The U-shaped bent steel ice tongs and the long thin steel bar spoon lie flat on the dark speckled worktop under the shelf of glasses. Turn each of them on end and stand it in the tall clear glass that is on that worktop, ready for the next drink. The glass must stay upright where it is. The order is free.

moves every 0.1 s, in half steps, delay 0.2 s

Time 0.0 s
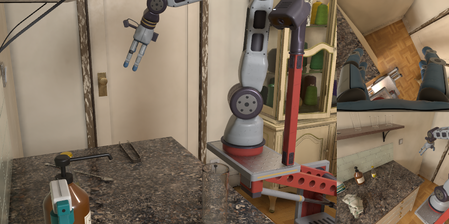C516 R464545617460586531513472595126t518426647i518574647m482574647r482426647e582479591

hold
B500504500
B500516500
B500531500
B500546500
B500556500
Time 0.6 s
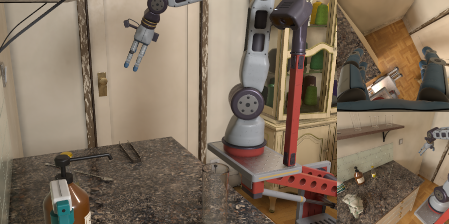C516 R465545616460586531513472595126t518426647i518574647m482574647r482426647e583479589

B500562500
B500562500
B500558500
B500549500
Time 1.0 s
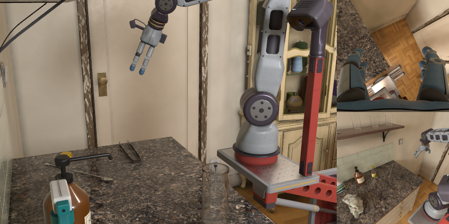C516 R474545593460586531513472595126t518426647i518574647m482574647r482426647e591479569

B500536500
B500519500
hold
hold
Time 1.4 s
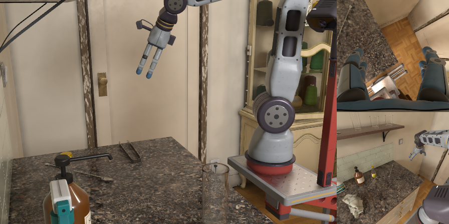C516 R480545575460586531513472595126t518426647i518574647m482574647r482426647e598479550

hold
hold
hold
R500502496503496499500t500502500i500499500m500499500r500501500
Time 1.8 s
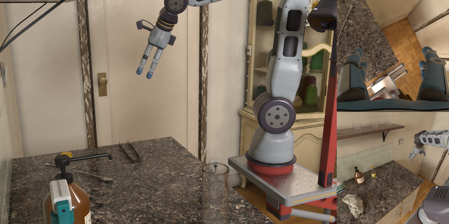C516 R480545575460586531513472595126t518426647i518574647m482574647r482426647e598479549

R499504490504492498500t500505500i500495500m500495500r500505500
R497510485508486493500t500508500i500492500m500492500r500508500
R496516479512478491500t500510500i500490500m500490500r500510500
R495522472514472487500t500510500i500489500m500489500r500511500
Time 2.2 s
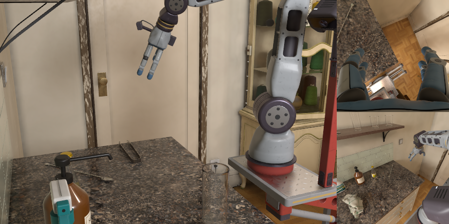C516 R480545574460586531510470595126t518428647i518572647m482572647r482428647e599479549

R495526469518470485500t500508500i500489500m500489500r500511500
R494530471519468483500t500506500i500489500m500489500r500511500
R494532474519468483500t500505500i500489500m500489500r500511500
R496534475516470484500t500506500i500489500m500489500r500511500
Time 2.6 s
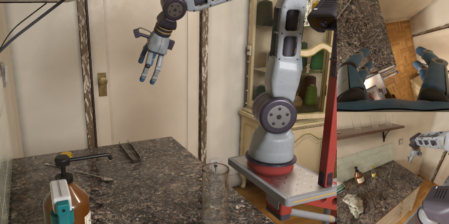C516 R479550568462586534488459590100t518441647i518557647m482557647r482443647e596479550

R494536474517470482500t500507500i500489500m500489500r500511500
R493536475517470482500t500508500i500489500m500489500r500511500
R492536477517470482500t500508500i500489500m500489500r500511500
R494536478517470482500t500508500i500495500m500495500r500505500
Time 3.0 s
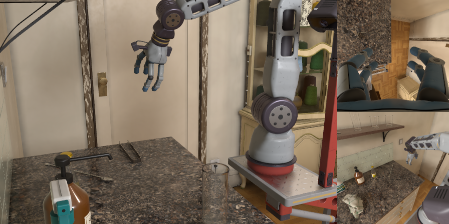C516 R478557563465586537463451579079t518449647i518545647m482545647r482455647e591479550

R494536478518470480500t500509500i500495500m500495500r500505500
R494538478518470480500t500508500
R493538480518470480500t500502499i500493499m500493499r500507499
R493538480517470482500t500513498i500478495m500478495r500522495
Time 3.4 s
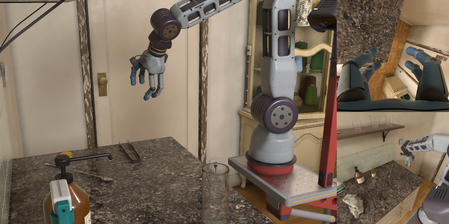C516 R477565559469586541442449563061t518459647i518537647m482537647r482463647e585479549

R493538480517470482500t500502500i500500499m500500499r500500499
R491540479518470480500t500502501i500505501m500505501r500495501
R491540479518470480500t500497501
R493540480516470479500i500506501m500506501r500494501
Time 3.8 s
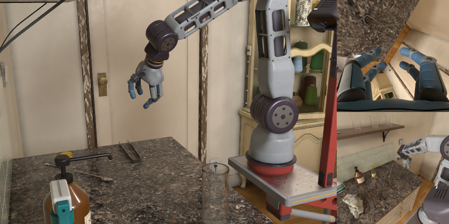C516 R475571555470585544426450545039t518468646i518523645m482523645r482477645e577479547

R494540483516470479500
R492540482518470480500
R491542483518472480500
R491542483516472479500
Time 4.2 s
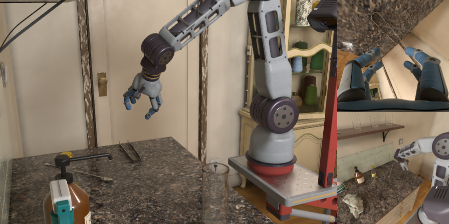C516 R474581551473583550410460519053t518465647i518535647m482535647r482465647e569480544

R490544485517472478500
R491542483517472478500
R490546485517472478500
R490546490516472479500
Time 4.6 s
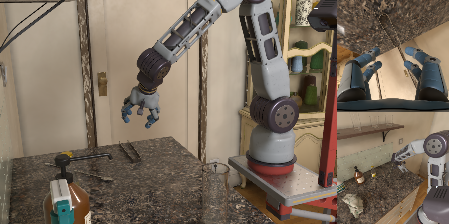C516 R472589548475580555404473496054t518465647i518535647m482535647r482465647e560483540

R491548492517472478500
R491542495516474479500
R492538498514480483500
R496528500510486487500
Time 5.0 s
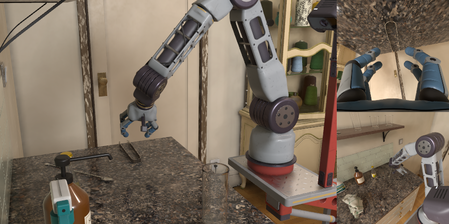C516 R470597546476577559404487477054t518465647i518535647m482535647r482465647e551487535

R496518500507490492500
R498506499
R500504500501498498500
hold
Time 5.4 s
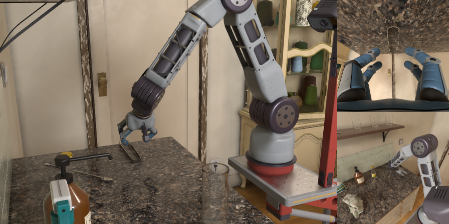C516 R469603546476574562406499465054t518465647i518535647m482535647r482465647e545489532

hold
R498508503t500502500i500498500m500498500r500502500
R496520507t500505500i500495500m500495500r500505500
R492538514t500510498i500487497m500487497r500513497
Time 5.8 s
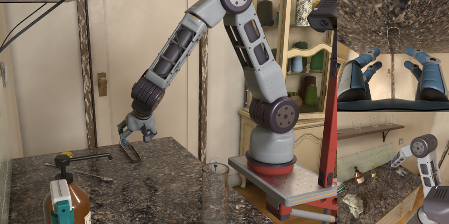C516 R469604546476574562407500464054t518465647i518535647m482535647r482465647e544490532

R489550519t500501500i500499500m500499500r500501500
R488558521t500501500i500499500m500499500r500501500
R489552519t500498500i500503501m500503501r500497501
R492540514
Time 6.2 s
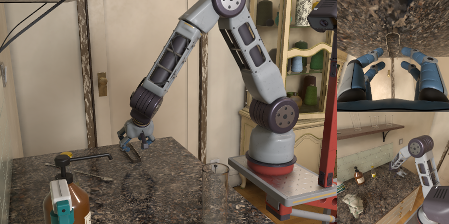C516 R467612549476574562407500464041t518471646i518528646m482528646r482472646e539492531

R496530511
R499520506
R500512504
R501508503i500501501
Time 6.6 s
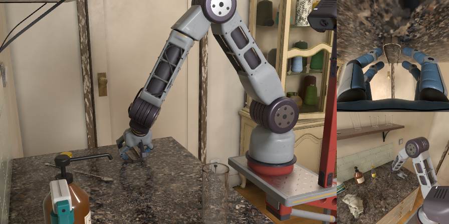C516 R465620552476574562407500465043t518470646i518529646m482530646r482470646e532496530

Rt500500501
hold
Ri500501502
Ri500500501m500499500r500501500
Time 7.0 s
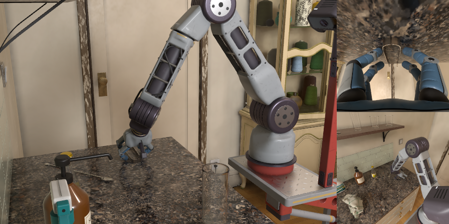C516 R465620552476575562407499464043t518470646i518529646m482530646r482470646e532497530

R501506503t500504500i500496501m500495500r500505500
R501504503t500508500i500493501m500492500r500508500
Rt500511500i500490501m500489500r500511500
R501504503t500512500i500488500m500489500r500511500
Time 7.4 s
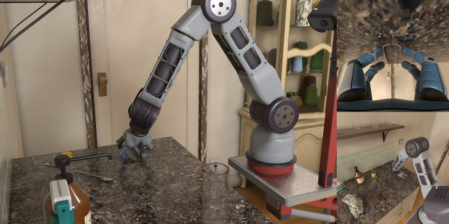C516 R465620551476575562407499464041t518472647i518529646m482527646r482473646e532496530

Rt500501500i500498500m500499500r500501500
Rt500508496i500485495m500490496r500510496
Rt500516492i500471488m500479489r500521489
Rt500524489i500463483m500470484r500530484
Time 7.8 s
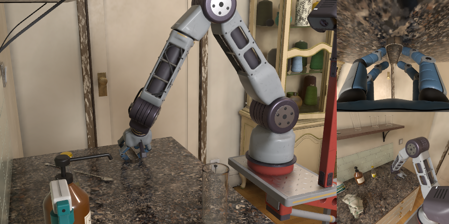C516 R465620551475575562407499464031t518480647i518526647m482518646r482482646e532496530

Rt500521490i500468485m500478488r500522488
Rt500524490i500466485m500482492r500518492
hold
Rm500483491r500517491
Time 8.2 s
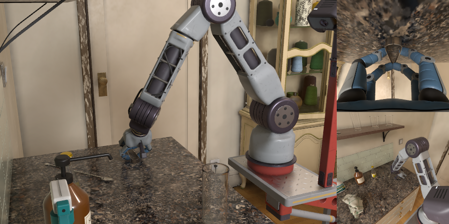C516 R465620552476575562407499464024t518482645i518522645m482505640r482495640e532497530

R502500501m500482490r500518490
R503496499500500500500
R503486499499500502500
R503464495496500507500t501517493i500473490m500489495r500511495
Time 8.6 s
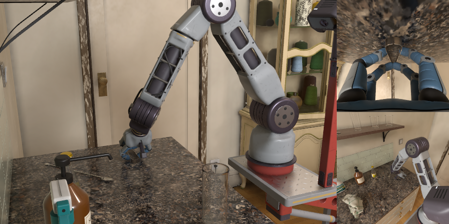C516 R465620552476575562407500464024t518482646i518522645m482505641r482495641e532497530

R508442491493500512500t501510496i500483495m500498499r500502499
R514422483488504516500t500510497m500499500r500501500
R520412477484508521500
R524410470476512521500i500483495
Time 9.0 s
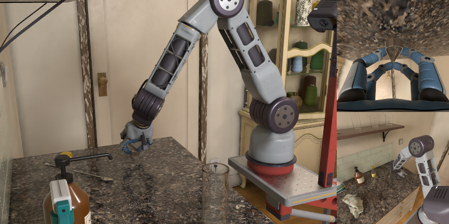C516 R466612550472575559407493465025t519482646i518523646m482506642r482494642e538493532

R526414467472514521500t500514494i500480493m500494497r500506497
R529418461470516520500t500517493i500477491m500491495r500509495
R532422456468516519500t500519491i500474489m500488493r500512493
R535426451468514516500t500521491i500470487m500485492r500515492
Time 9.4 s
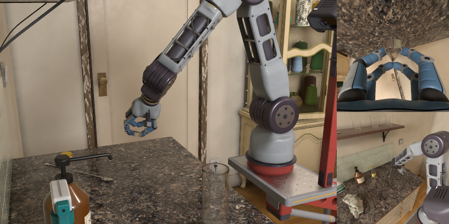C516 R471594544465580549407474475025t518481646i518522646m482506642r482494642e558484538

R537428447466512515500t500523489i500467484m500483490r500517490
R540430442464510514500t500521490i500469486m500485492r500515492
R539434440463508513500t500523490i500467485m500483491r500517491
R542438434462506510500t500523489i500466484m500482490r500518490
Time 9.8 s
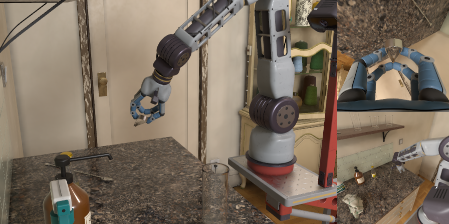C516 R478579533459585534409459492024t518482646i518522646m482505641r482495641e577479545

R544440431461504508500
R547442426461502508500
R548446421460502505500
R551450416461500500500
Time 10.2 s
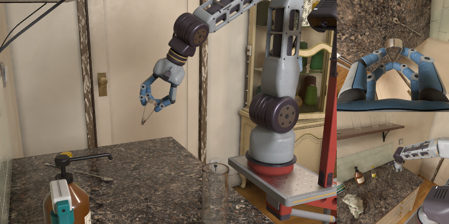C516 R487566519453587512413452508024t518482646i518522646m482505641r482495641e593479552

R551454412460500498500
R552458410462498494500
R551462407461496491500
R553468404463494488500
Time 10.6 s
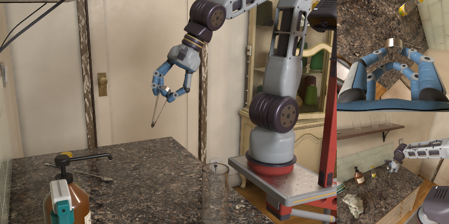C516 R497556501452587488413455522024t518482646i518522646m482505641r482495641e603480559

R554472402464494486500
R554478402469494482500
R554482402470494480500
R553488399472494477500
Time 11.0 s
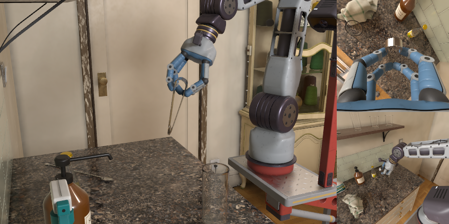C516 R508549481459585465409468528024t518482646i518522646m482505641r482495641e604481563

R555490400473494478500
R551496407476494477500
R544498419481496477500
R529500441487496483500
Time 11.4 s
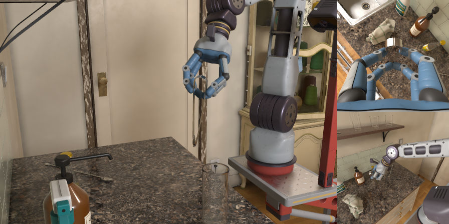C516 R520547460473581448405487529024t518482646i518522646m482505641r482495641e600480562

R520500461493498489500
R510500483t500521491i501469486m500485492r500515492
Rt500514494i501478491m500494497r500506497
Rt500510497i501484495m500499500r500501500
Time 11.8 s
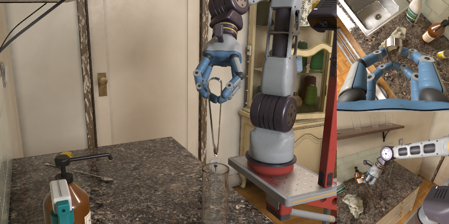C516 R526546449483579441404500528024t518482646i518522646m482505641r482495641e595479558

Ri501484495
Ri501484495
Rt500512496i501484495
Rm500512504r500488504
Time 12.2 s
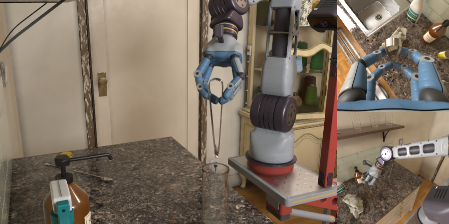C516 R526546449483579441404500528025t518481646i518522646m482507642r482494642e595479558

Rm500513505r500487505
Rm500513505r500487505
Rm500514504r500486504
Rm500514503r500486503
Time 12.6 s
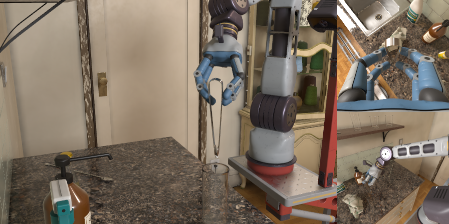C516 R526546449483579441404500528025t518481647i518522646m482516646r482484646e595479558

Rm500514502r500486502
Rm500514502r500486502
Rm500515501r500485501
Rm500515500r500485500
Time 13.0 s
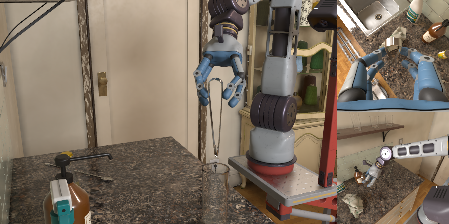C516 R526546449483579441404500528025t518481647i518522646m482531650r482469650e595479558

hold
hold
hold
R499506497497500501500
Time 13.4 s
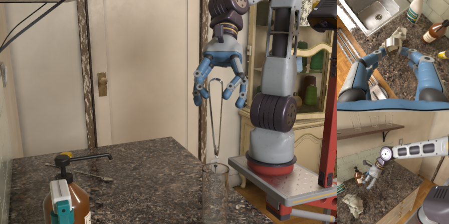C516 R526546449483579441404500528025t518481647i518522646m482547650r482453650e595479558

R498516496
R499536495495500501500
R499554495495500501500
R498572496
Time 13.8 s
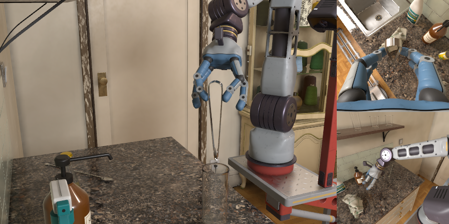C516 R526548449483578440404500528025t518481647i518522646m482548650r482452650e595479558

R498584499
R500594500
R500594500
R500590500
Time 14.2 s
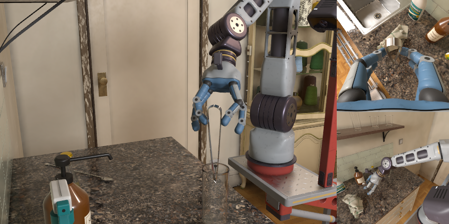C516 R525564448482577438404500527025t518481647i518522646m482548650r482452650e592479554

R502580501
R501564503
R499548502
R499530502
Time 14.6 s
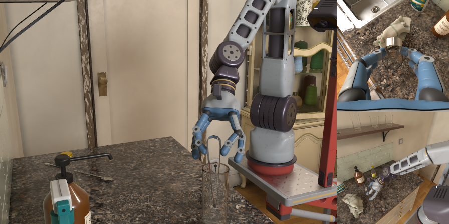C516 R526581448482577438404500527025t518481647i518522646m482548650r482452650e586479547

R500518500
hold
hold
hold
